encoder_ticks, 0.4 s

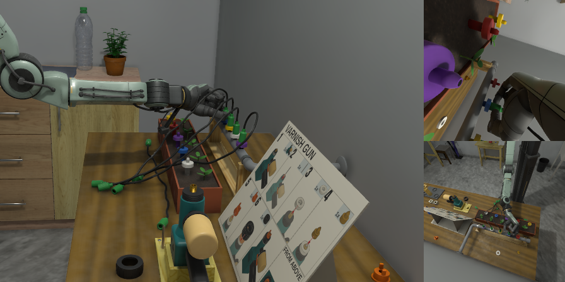R joints -68 23 64 64 -23 -141, 321 737 147, 59 73 -33, -75 65 9, 4, tips 19 39 127, 25 70 130, 8 54 76, -13 51 67. Torso joints 726. Base. Camera 1332 -272 564, -69 64 -33, 66 74 7
1279,2311,2781,2780,1786,446,4,19,39,127,25,70,130,8,54,76,-13,51,67,726,0,0,2048

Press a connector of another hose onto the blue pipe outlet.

1280,2316,2770,2790,1787,434,9,20,35,128,24,74,130,8,53,77,-13,51,67,726,0,0,2048
